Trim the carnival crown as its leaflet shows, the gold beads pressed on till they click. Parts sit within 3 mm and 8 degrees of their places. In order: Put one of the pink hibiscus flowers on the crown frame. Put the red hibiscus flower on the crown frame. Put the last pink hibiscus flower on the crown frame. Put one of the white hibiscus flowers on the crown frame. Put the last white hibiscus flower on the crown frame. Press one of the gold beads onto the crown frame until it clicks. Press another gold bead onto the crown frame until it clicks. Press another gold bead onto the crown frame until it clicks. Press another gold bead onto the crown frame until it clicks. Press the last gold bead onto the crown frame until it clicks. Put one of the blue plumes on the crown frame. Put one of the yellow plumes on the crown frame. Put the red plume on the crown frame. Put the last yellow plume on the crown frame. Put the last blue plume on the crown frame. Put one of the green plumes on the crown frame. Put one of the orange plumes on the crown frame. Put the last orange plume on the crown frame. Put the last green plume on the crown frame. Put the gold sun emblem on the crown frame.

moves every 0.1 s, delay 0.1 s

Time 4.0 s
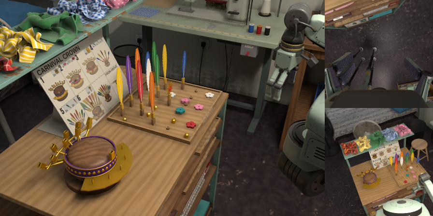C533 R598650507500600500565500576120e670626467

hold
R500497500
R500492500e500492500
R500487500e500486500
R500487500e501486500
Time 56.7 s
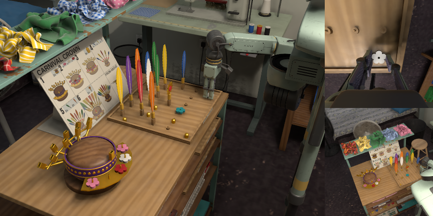C533 R555708600499600500544500590035e646657596

R500499500
R500492499
R498483497500501500500
R494477487
R489474476500502500500
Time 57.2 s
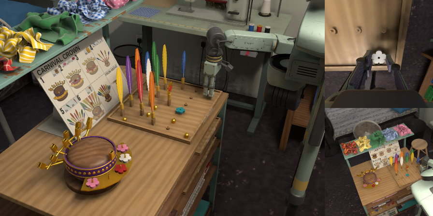C533 R554702598499600501544500590035e644654597

R483476464500503499500
R479479455500504499500
R476484451499504500500
R475487449499503500500
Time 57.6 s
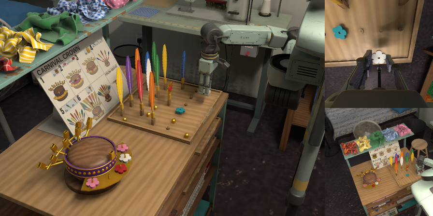C533 R546693580500600501549499587035e633646601

R475489449499503500500
R474491449499503500500
R473493450
R472494450500502501500
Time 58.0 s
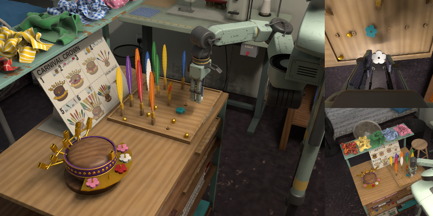C533 R535689559500600501552499585035e613638604

R471495449
R471495450
R472495450
R473494449
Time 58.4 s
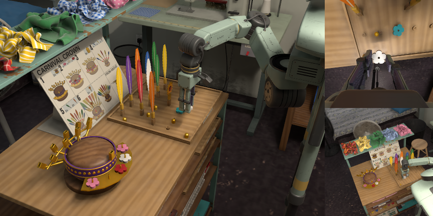C533 R524687538500600502553499585035e587631601

R476492449499501501500
R478490448499502501500
R480488446499503501500
R480487446499503501500e448497471
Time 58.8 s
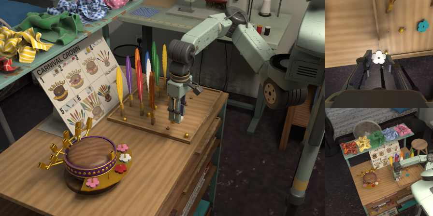C533 R514683516499600501555499583035e565624591

R479488448498504501500e450502469
R476490450498504500500
R472493451499504501500
R468496453499504501500e459504460
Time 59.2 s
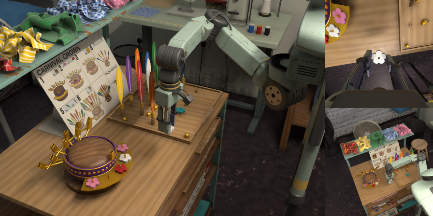C533 R505679495499600500560500580035e545623576

R464500456499504501500e459515460
R460503458499504500500e462514457
R459506461500503501500
R458508463500503501500
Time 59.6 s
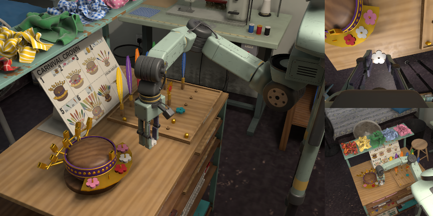C533 R489680477500600500564500577035e529627558

R456511465500502501500
R455512467500502501500
R457513470500502501500
R461513474500502501500
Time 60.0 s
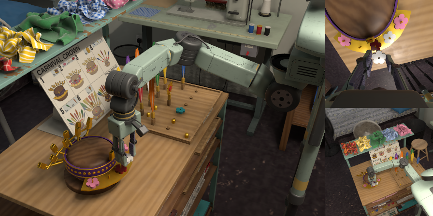C533 R471684462501600500567499574035e520631538

R470512482
R479510489
R490506496
R496503499500500501500
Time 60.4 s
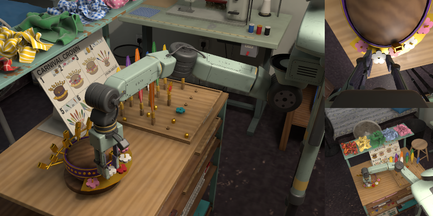C533 R462688456500600500568500574035e517634528

hold
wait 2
R499501501
R499503501
R499504501
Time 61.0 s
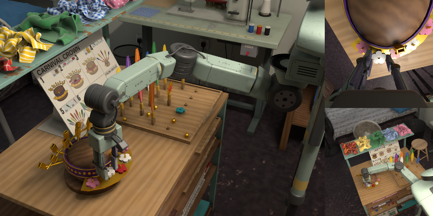C533 R462689457500600500568500574035e517635528

R500505500
R500505500
R500505500
R500508500
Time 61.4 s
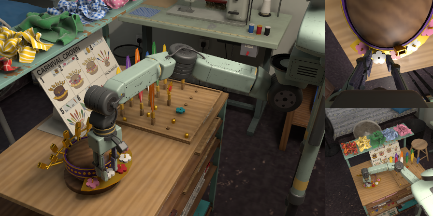C533 R462690457499600500568500574035e517635528

R500500500
hold
hold
hold
hold
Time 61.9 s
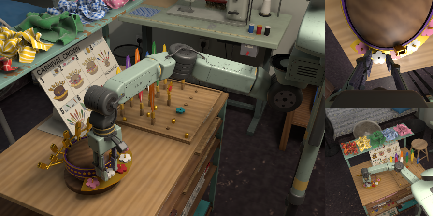C533 R462690457500600500568500574035e517635528

hold
R500499500
R500498500
R500497500
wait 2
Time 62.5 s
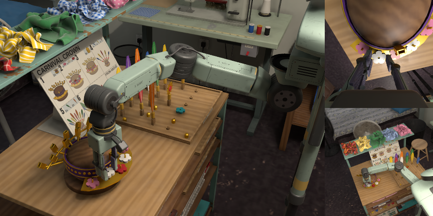C533 R462689457500600500568500574035e517635528

hold
R500501500
hold
R501503499
R501504499
R500505500
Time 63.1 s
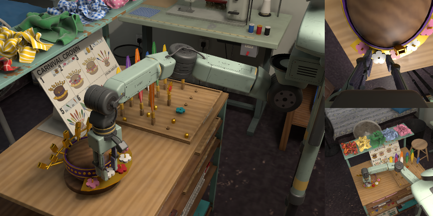C533 R462690457500600500568500574035e517635528

R500505500
R500505500
R500505500
R500505500
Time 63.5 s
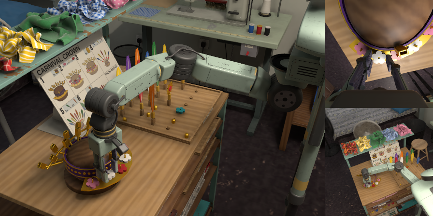C533 R462692457500600500568500574035e517636529

R500506500
hold
R500502500
hold
